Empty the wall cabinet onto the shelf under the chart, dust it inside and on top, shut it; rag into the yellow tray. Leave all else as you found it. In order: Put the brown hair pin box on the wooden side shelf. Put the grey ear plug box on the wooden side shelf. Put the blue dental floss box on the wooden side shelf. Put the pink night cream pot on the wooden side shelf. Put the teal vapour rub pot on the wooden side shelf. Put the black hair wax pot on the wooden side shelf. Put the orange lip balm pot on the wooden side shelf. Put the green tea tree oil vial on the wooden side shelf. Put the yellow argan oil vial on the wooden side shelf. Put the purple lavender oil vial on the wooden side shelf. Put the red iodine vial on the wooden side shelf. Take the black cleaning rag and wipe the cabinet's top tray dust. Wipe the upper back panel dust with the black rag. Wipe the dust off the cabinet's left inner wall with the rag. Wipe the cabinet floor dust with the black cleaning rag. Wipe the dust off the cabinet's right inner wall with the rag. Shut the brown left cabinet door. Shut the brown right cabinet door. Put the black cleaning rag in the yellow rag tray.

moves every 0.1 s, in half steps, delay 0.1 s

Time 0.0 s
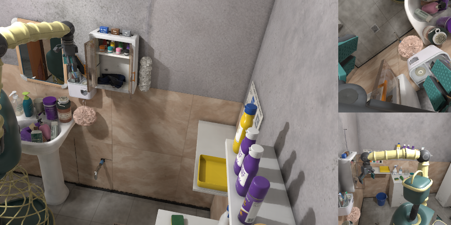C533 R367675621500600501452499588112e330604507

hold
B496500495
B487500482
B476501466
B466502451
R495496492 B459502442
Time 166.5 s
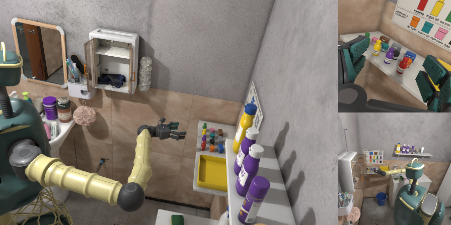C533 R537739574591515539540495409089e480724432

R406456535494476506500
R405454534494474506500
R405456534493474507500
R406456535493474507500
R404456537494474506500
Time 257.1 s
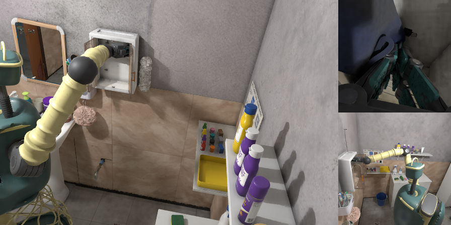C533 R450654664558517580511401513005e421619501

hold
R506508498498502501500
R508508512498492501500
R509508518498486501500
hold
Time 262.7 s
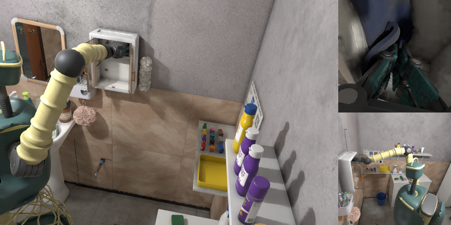C533 R451654662561516578510401513005e408613502

R507494488511508491500e524512501
R508484495518504483500
R508474497525504479500
R507468500528502477500
R507470500527500475500
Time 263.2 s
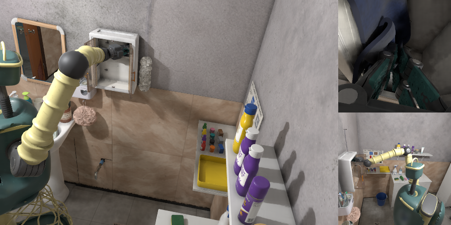C533 R451650660567500574500400500005e413615502

R506476501523498480500
R506480506519496485500
R509488513512490490500
R510494522506484494500
R506500520502482499500
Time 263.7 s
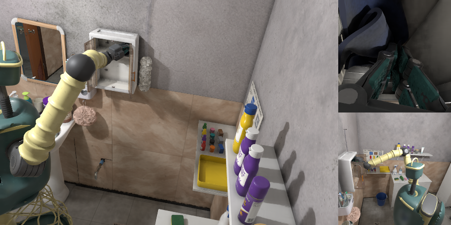C533 R451645661563477574485403482005e419619505

R500504512498486501500
R483508497492488505500
R462514482485490510500
R442518466478488514500
R432520458475488516500
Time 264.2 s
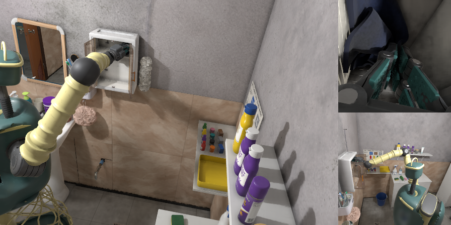C533 R448647662554483583491401486005e422620500

R442514445480488513500
R452508431488488508500e504494416
R458502418496486508500e540514404
R464500416500486514500e559530404
R473498437504488524500e565540424
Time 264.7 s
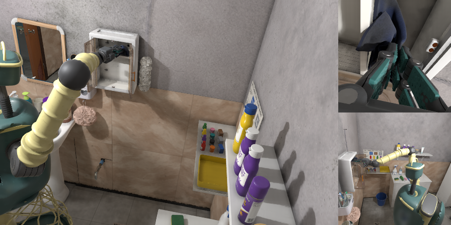C533 R432650645545500589502400499005e420616479

R480498463505492533500e551534450
R488498479505494537500e533524466
R489498483506494539500
R491498482506496539500
R493498483505496537500
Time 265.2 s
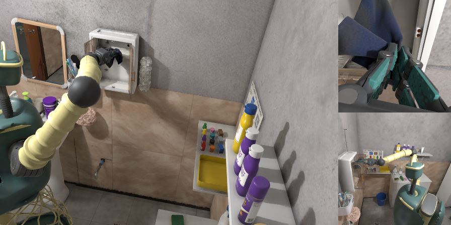C533 R427650634537507593531405495005e432624465

R493498486505496537500
R490498485505496537500
R490498485505494537500
R492498484506494539500
R492498484505496537500
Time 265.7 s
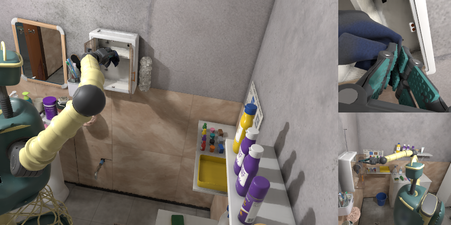C533 R425649629529514595563422492005e438629459

R492496484505496537500
R490496485505496537500
R492498484505496537500
R493498486506496534500
R492498488504496528500
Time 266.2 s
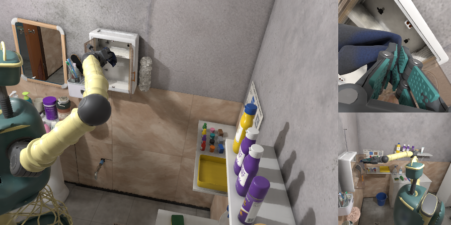C533 R422649625520517596586450491005e444635454

R495500492503496522500
R494498494504498517500
hold
hold
hold
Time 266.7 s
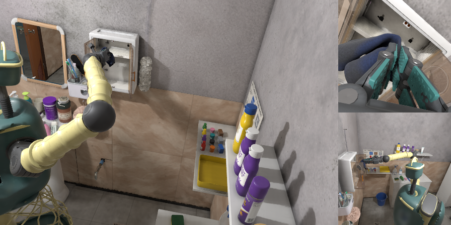C533 R421648622515517597594466491005e447639451

hold
hold
hold
hold
hold
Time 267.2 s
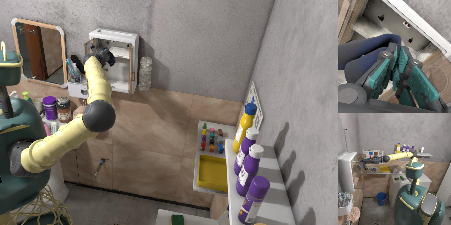C533 R421648622515517597594466492005e447639451

hold
hold
hold
hold
hold
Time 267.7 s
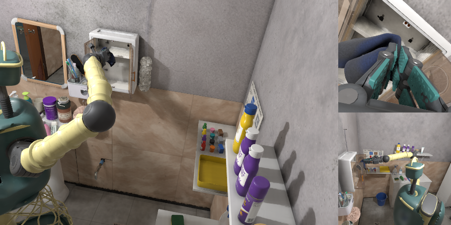C533 R421648622515517597594466492005e447639451

hold
hold
hold
hold
hold
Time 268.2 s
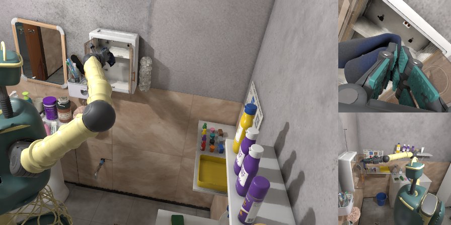C533 R421648622515517597594466492005e447639451

hold
hold
hold
hold
R491500497498502504500
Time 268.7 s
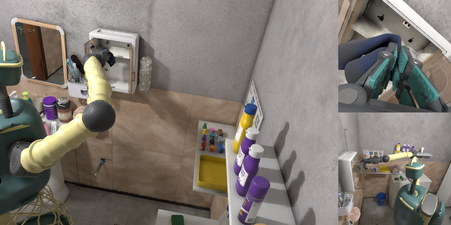C533 R421648622515517597594466492005e447639451

R481500489496504508500
R462498479493508514500
R448498472487512520500
R438498467485516524500e460466493
R430496462484518527500e479480504
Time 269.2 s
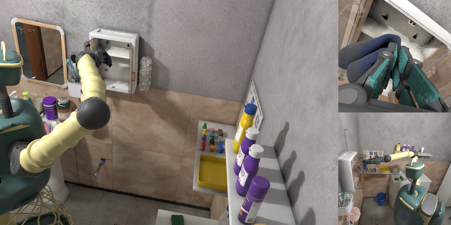C533 R414648618518524595596475488005e441634449

R427498462483518528500e478480507
R425500466482516526500e479482516
R412498479484514523500e480478535
R403498499487512520500e484474559
R407498525e484474578
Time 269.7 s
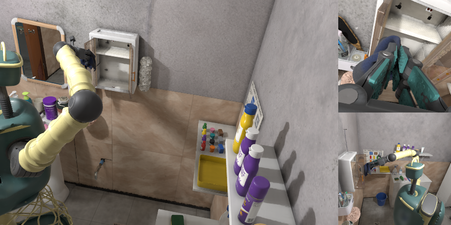C533 R393647609524543587597496475005e435628453

R420500545498502504500e473470580
R448500563499500503500
R476498573
R501500578
R516500576
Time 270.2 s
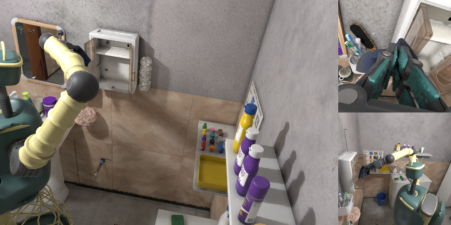C533 R376647622525547584596500472005e429621473

R525500556
R531498532503502501500
R544498505504504499500
R558500486504506499500
R563500480508504497500
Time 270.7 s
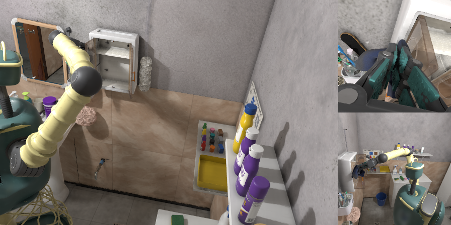C533 R383647634526546585596501470005e430622482

R567500485511504495500
R564502496512502497500
R563502509512498497500
R564502520512494497500
R559502528512492497500
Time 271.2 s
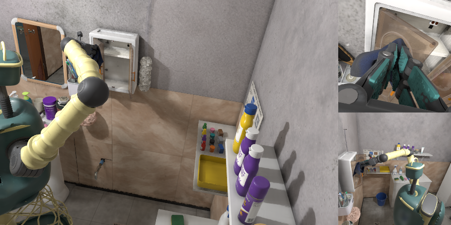C533 R401647631528537588595500469005e438628473

R548500533512490497500
R537500535512490497500e525524510
R526500533511490498500e518516510
R519502528509492499500
R513500523506494498500
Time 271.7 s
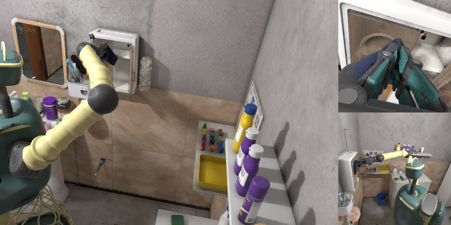C533 R414648640521527594598500478005e447635475

R510500519504494499500
hold
R503502508
hold
R501502509
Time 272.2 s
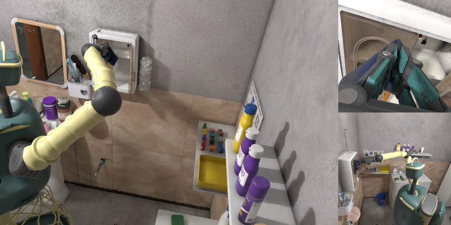C533 R416648643518524595598500482005e449638476

hold
hold
hold
hold
hold
R502502496
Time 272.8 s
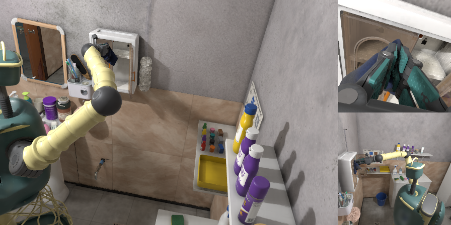C533 R416648643518524595598500482005e449638476

R504502481500500500500
R507500452498498501500
R511498426496496501500
R523498408491494501500
R541498406489494502500
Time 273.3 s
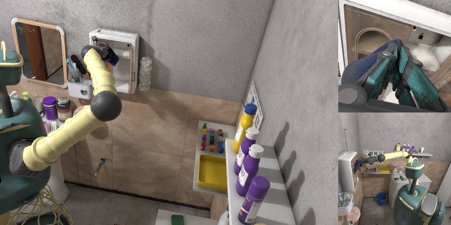C533 R418648633517525595599500483005e450639466

R559498418487494502500e522546414
R574500430485494503500e529556431
R584500435483496504500e531558441
R586498438484496501500
R588498445484496501500
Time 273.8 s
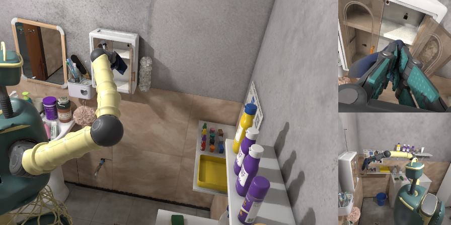C533 R435648611512537592599501487005e456652444

R593496456487496502500
R599498476489496502500
R602500495494498502500
R590500520
R572500541
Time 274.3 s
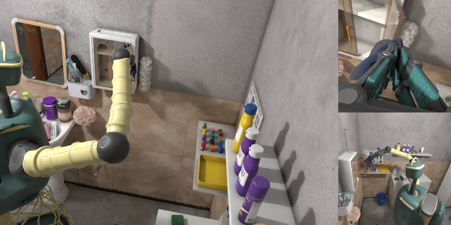C533 R461647600508546588600501491005e463664438

R546500563499500498500
R523500578
R507500584
R499498579
R491498559
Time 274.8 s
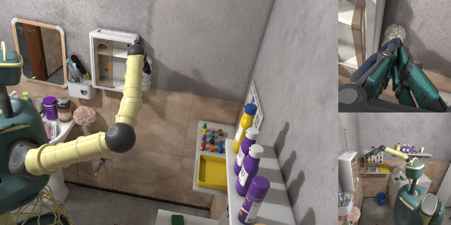C533 R473648617507547588600501491005e466662454

R480500535502498499500
R458498506502494499500
R441498486500490500500
R432498480501486502500
R432500485503484501500
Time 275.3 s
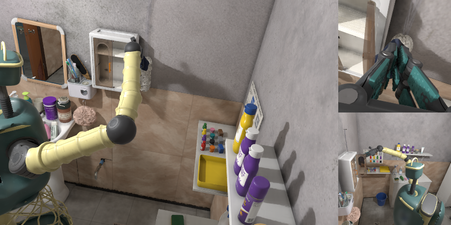C533 R465647624505547588600500495005e466660460

R431502493507488500500
R430502503510494501500
R429500513513498501500
R433500525514502500500
R442502536514506500500
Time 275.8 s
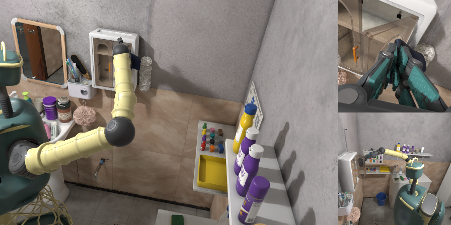C533 R447648623498540592600500502005e465658457

R450502545513508501500
R460500545512510500500
R469500544510510501500
R478500539509510499500
R487500535509508499500
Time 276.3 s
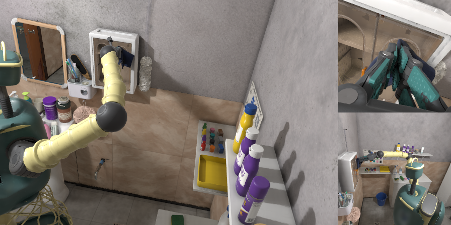C533 R434648635505529596600501494005e456645463

R491500527507506500500
R494500520504506499500
R497500514
hold
hold
